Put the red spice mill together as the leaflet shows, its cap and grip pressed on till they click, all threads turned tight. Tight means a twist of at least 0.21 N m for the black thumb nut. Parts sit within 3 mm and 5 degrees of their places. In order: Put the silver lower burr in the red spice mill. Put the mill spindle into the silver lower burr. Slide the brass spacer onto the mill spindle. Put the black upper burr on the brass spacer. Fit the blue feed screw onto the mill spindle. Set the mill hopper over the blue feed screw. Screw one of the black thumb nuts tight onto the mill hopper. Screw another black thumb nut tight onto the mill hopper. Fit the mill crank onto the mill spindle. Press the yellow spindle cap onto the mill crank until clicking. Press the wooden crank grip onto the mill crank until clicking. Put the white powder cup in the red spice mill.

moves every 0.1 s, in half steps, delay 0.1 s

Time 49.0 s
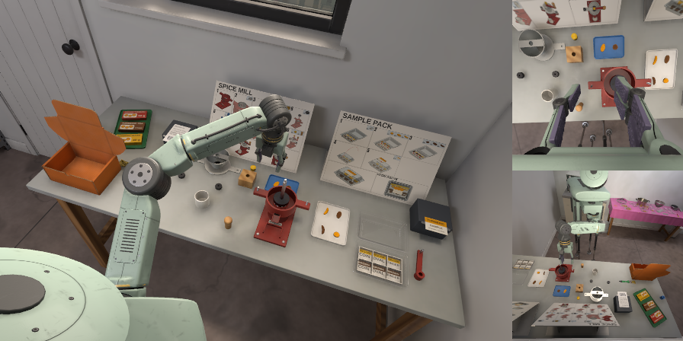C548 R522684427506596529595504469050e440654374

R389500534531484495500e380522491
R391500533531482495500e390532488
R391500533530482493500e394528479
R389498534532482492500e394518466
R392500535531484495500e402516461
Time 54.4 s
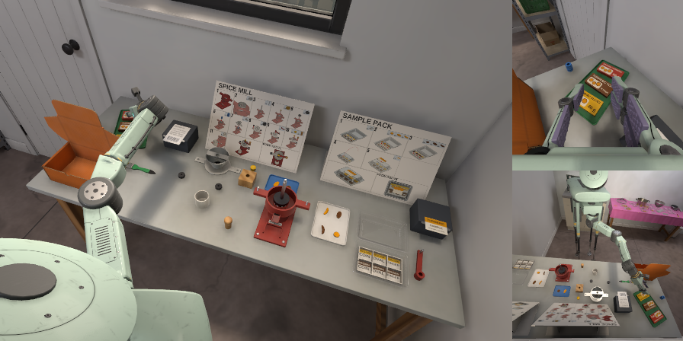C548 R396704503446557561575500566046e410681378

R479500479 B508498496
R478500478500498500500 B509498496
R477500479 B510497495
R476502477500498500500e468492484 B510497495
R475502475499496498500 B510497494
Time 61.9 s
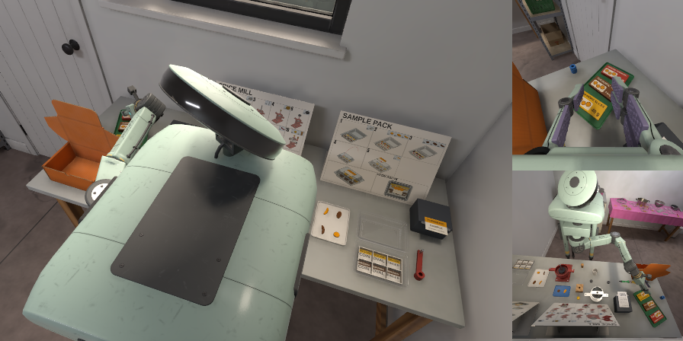C548 R389704505442557558570500571046e413684383

R398502545500472500500
R398506542500470500500
R402524538501466501500e513500587
R411544533501462501500
R426560525500462503500
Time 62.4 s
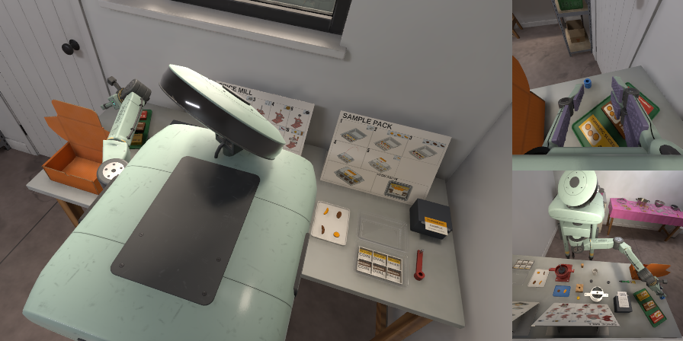C548 R363707516429558539548500588046e416684405

R437572522499464501500
R446576519501466501500
R450574514501466501500
R460564512501472501500
R474546509499480501500
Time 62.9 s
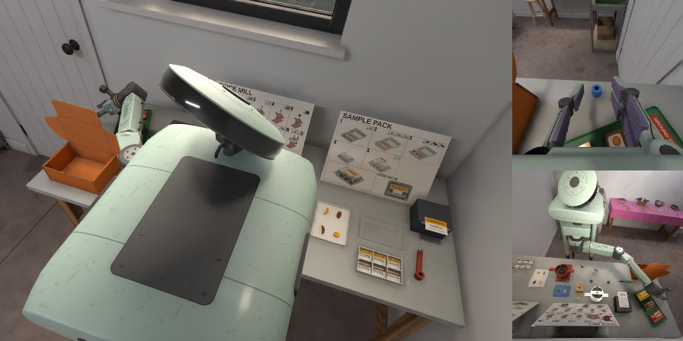C548 R347725520420558515518500598046e425693427

R486524504499488501500
R496508502
R499502501501500501500
hold
R500500500
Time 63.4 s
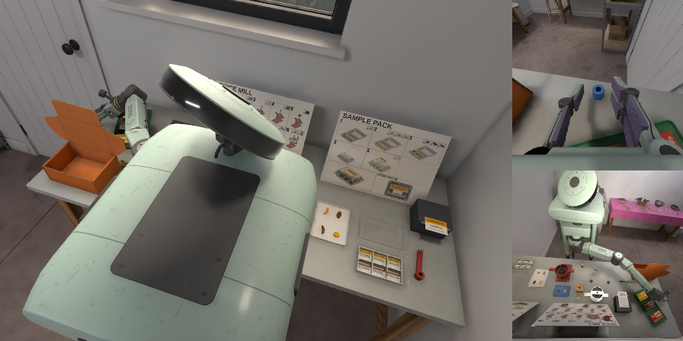C548 R345730521419557509511500599046e428694432

hold
hold
hold
hold
R490518502
R482538502
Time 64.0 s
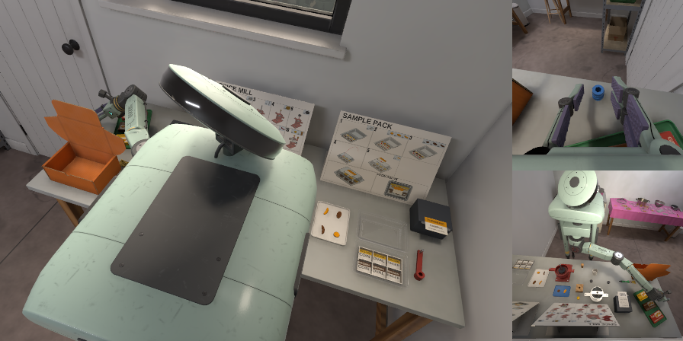C548 R345730521418557509511500599046e428694431

R476554503
R476552506
R479544503
R486530504
R493516502
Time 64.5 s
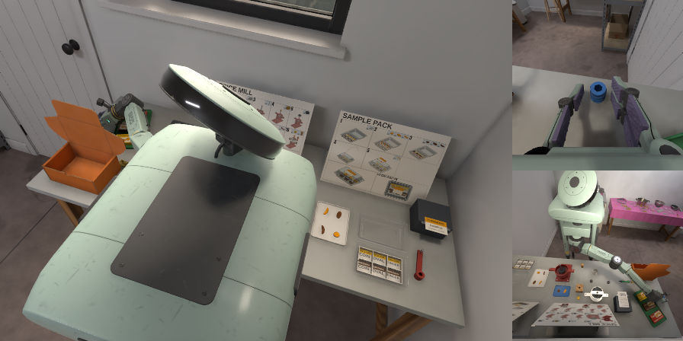C548 R339743522419557509511500599046e433700438

hold
R499500499
R499500499500500500469
hold
hold
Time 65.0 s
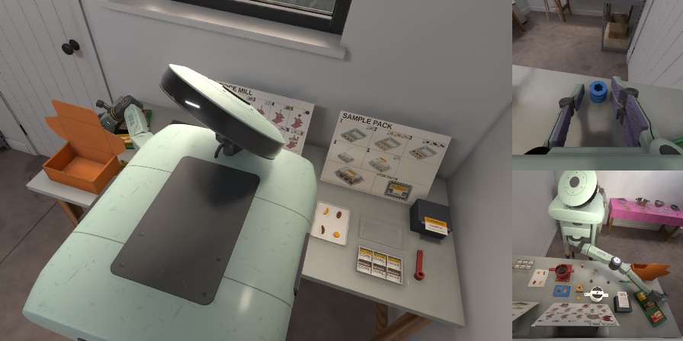C548 R338744522418557509511500599038e434701439

hold
hold
hold
hold
hold
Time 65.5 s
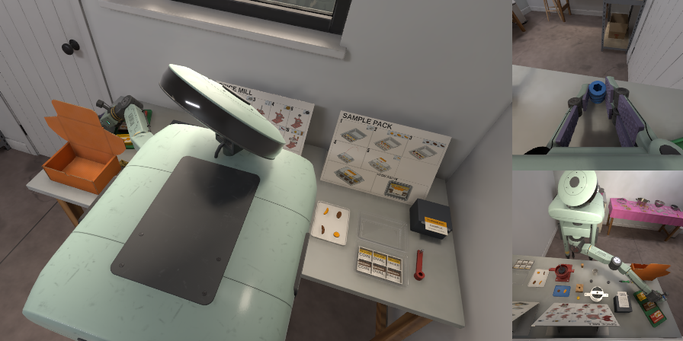C548 R338744522419557509511500599025e434701439

R503478500
R508454500500502500500
R530434500500504500500e467464465
R555432501500508497500
R579438501499512499500
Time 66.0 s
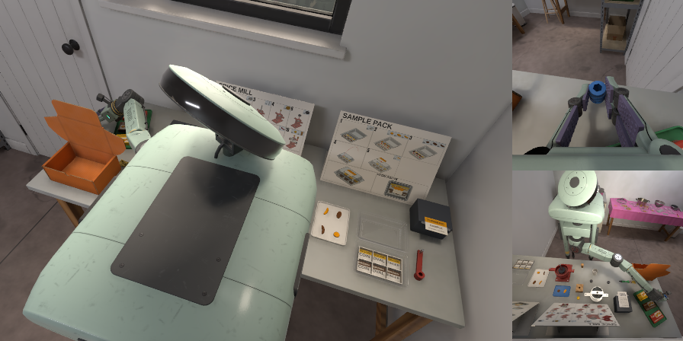C548 R342734522418557511513500599025e430697434

R595444502499514499500
R602450503500514500500
R606450504500514500500
R605452503499514499500
R604452504499516499500e492470479
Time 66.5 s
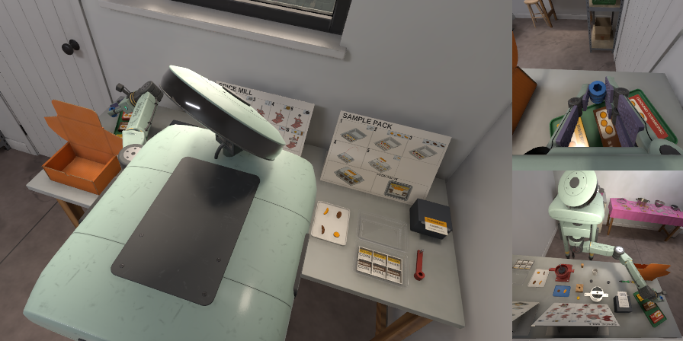C548 R371718523421557523528500596025e421689419

R602454503499514499500e497468489
R605452503499514499500e500470494
R602452503499514499500e501474499
R605450503501516499500e503472500
R604450504501516499500
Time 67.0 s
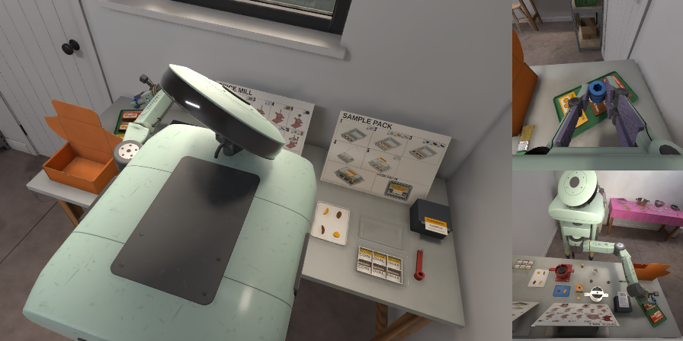C548 R397705524425557533541500591025e420681417

R604452504499516499500
R606450504499514499500
R604452504500514500500
R598454505500514500500
R588458504500512500500
